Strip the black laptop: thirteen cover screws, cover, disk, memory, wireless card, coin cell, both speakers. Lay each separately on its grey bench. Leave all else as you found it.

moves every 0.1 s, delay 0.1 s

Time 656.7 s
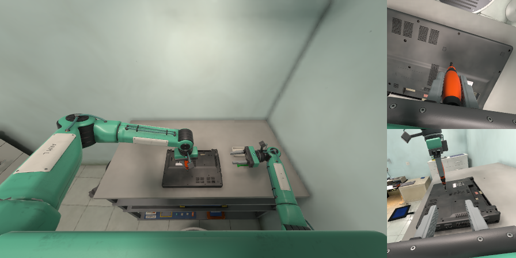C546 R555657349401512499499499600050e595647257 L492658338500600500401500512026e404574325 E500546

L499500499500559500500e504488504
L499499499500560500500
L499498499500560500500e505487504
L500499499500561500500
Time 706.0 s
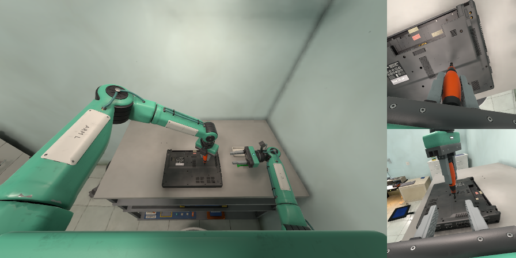C546 R555657349401512499499499600050e595647258 L518658348500600500595500470026e438556334 E500546

L499504498500438500500e503502500
L498504498500438500500e502502500
L498504499500439500500e502501500
L498504499500439500500e502502500
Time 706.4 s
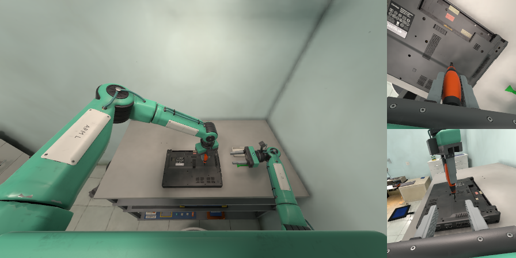C546 R555657349401512499499499600050e594647258 L518658348500600500583500556026e439555334 E500546

L498504499500438500500e502502500
L498504498500438500500e502502500
L499504498500438500500e503501500
L499504498500439500500e503501500
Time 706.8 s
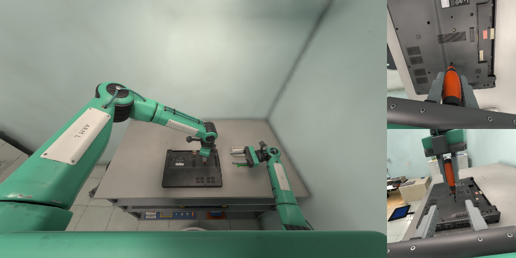C546 R555657349401512499499499600050e594647258 L518658348500600500508500600026e440554334 E500546

L499504499500438500500e502502500
L498504499500438499500e502502500
L498504499500438499500e502500500
L498504498500438499500e502500500
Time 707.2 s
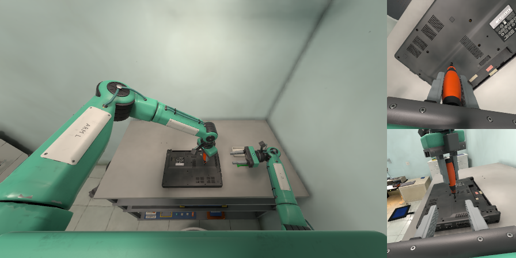C546 R555657349401512499499499600050e594647258 L518658348500600500427500569026e440552334 E500546

L499504498500439500500e505501500
L499504499499438500500e506500500
L499504499499437500500e506500500
L499504498500438500500e506500500
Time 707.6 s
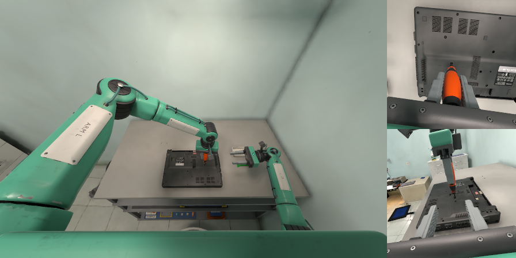C546 R555657349401512499499499600050e594647258 L518659348500600499401500485026e442551334 E500546

L499504498500439500500e506500500
Re500504502 L498504499500439499500e504498500
L498504499500438499500e504497499
Re500503502 L499504498500438500500e506498499
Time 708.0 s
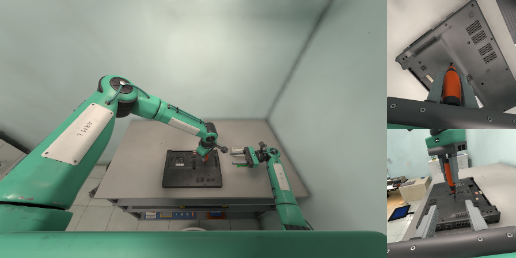C546 R554656349401512499499500600050e594647258 L518657348500600500449500414026e444547334 E500546

L499504498500443500500e513492499
L499504498500463500500e514489498
hold
hold
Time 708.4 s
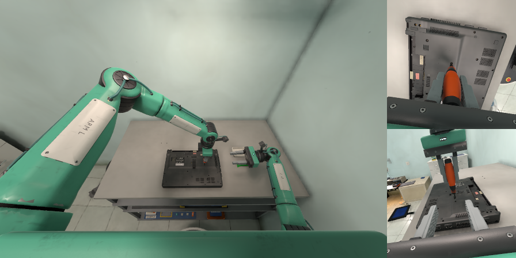C546 R554657349401512499499499600050e594647258 L518658348500600500501500400026e448543333 E500546

hold
L498501499
L498498499500503499500
L499497499500523500500
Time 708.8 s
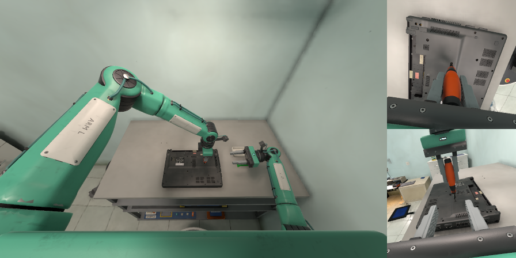C546 R554657349401512499499500600050e594647257 L517658348500600500499500400026e447543332 E500546

L499497498500546500500e495507501
L499498498500557500500
L498499499500560500500e494511502
L498499499500560500500
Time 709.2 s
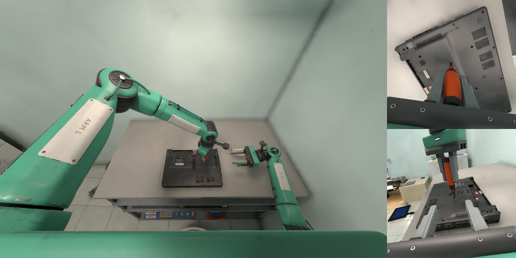C546 R555656349401512499499500600050e594647257 L517657348500600500429500430026e444546333 E500546

L499499499500559500500e495509501
L499500499500559500500
L499499499500560500500e496506500
Re500500502 L499499499500560500500
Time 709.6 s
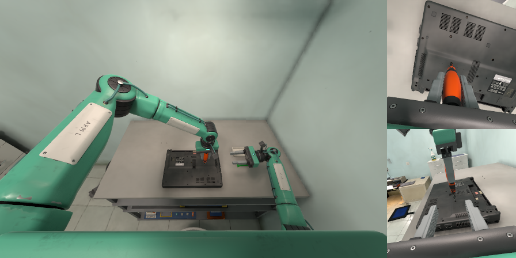C546 R555656349401512499499500600050e594647257 L517657348500600499401500512026e442548333 E500546

L499498499500560500500
L499498500500561500500
L499501499500560500500e496507500
L499500499500560500500
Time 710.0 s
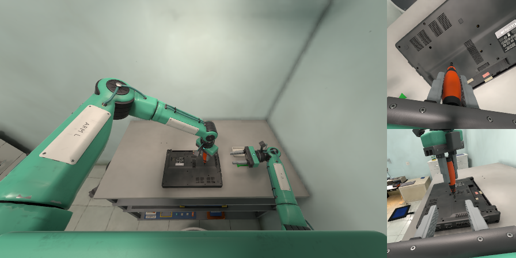C546 R555657349401512499499500600050e594647257 L517658348500600499447500585026e441551333 E500546

L499499499500560500500e498504500
L499499499500560499500
L499499499500560499500e498503500
L499499499501560500500
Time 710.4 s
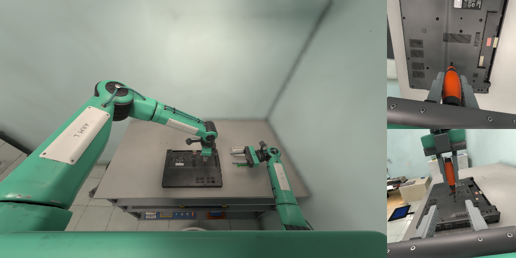C546 R555657349401512499499499600050e594647257 L517658348500600499533501594026e439553333 E500546

L500499499501560500500
L499499498500560500500e499505501
L499499499500560500500
L499498499500560500500e499504500
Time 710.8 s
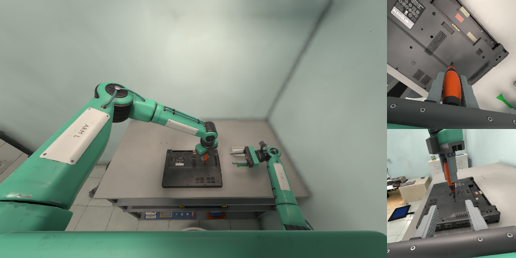C546 R555657349401512499499499600050e594647257 L517658348500600500594501533026e439555333 E500546

L499499499500560500500e500503500
L500499499500561499500
L500499499500561499500e499503500
L499499499501560500500
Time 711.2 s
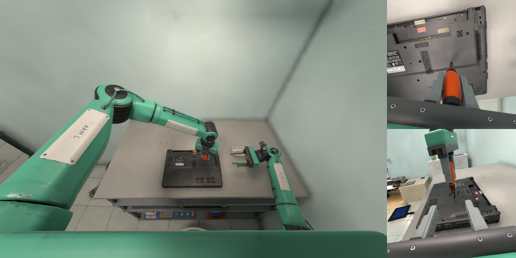C546 R554657349401512499499500600050e594647257 L518658348500600499585500447026e438556333 E500546

L499499499501556500500e500502500
L499503498500535500500
L499505499500509500500
L499504499500478500500
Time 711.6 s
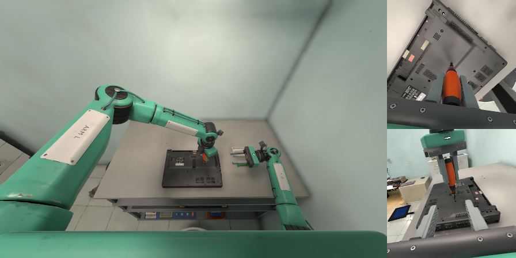C546 R555657349401512499499499600050e594647257 L518658348500600500548500412026e438556334 E500546

L499504499500453500500e503504500
L498504499500441499500e501500500
L498504499500438499500e501501500
L498504499500438500500e502503500
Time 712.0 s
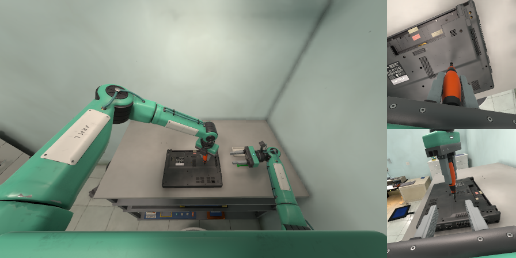C546 R555657349401512499499499600050e594647258 L518658348500600500596500470026e438556334 E500546

L499504499500439500500e503503500
L499504499500438500500e503502500
L498504499500439500500e502502500
L498504499500439500500e502501500
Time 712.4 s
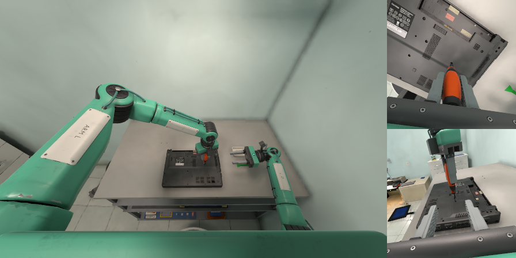C546 R555657349401512499499499600050e594647258 L518658348500600500583500556026e439555334 E500546

L498504499500438500500e503501500
L498504498500438500500e502501500
L498504498500439500500e504501501
L499504498500439500500e503501500
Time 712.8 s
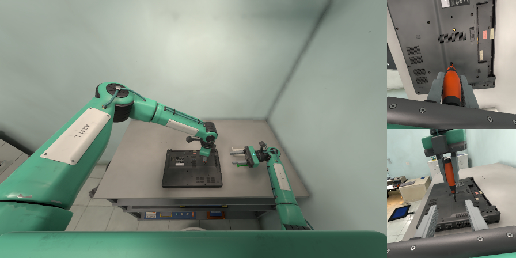C546 R555657349401512499499499600050e594647258 L518658348500600500508500600026e440553334 E500546

L499504499499439500500e502503500
L498504499499438499500e502502500
L498504498500438499500e503499500
L499504498500438500500e505500500
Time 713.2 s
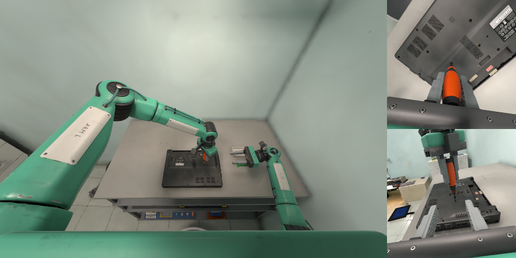C546 R555657349401512499499499600050e594647258 L518658348500600500427500569026e440552334 E500546

L499504498500438500500e504501500
L499504498500439500500e505501500
L499504499500439499500e505500500
L499504499500438499500e505500500
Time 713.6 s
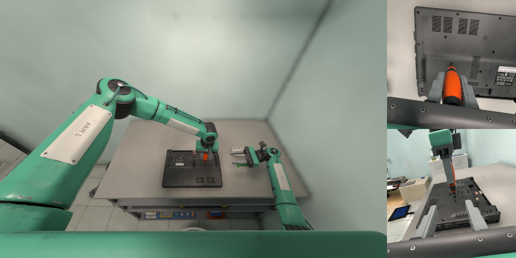C546 R555657349401512499499499600050e594647258 L518658348500600500401500486026e442550334 E500546

L499504499500438499500e505500500
L499504499500439499500e506499500
L499504499500438499500e507499500
L499504499500438500500e505496499
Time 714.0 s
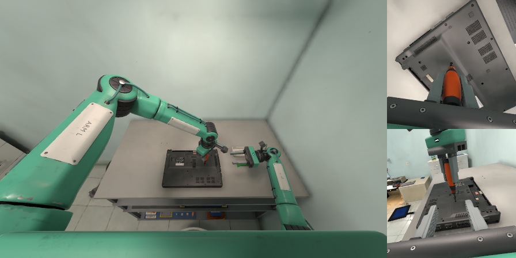C546 R555657349401512499499499600050e594647258 L518659348500600500449500414026e444548334 E500546

L499504499500442500500e512490498
L499501499500463500500e512488498
L499498498
L499497498
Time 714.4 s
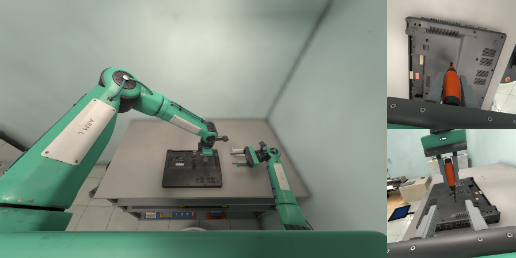C546 R554657349401512499499499600050e594647257 L517659348500600499501499400026e447543333 E500546

L498497499
hold
hold
L500499499500524500500e498504500
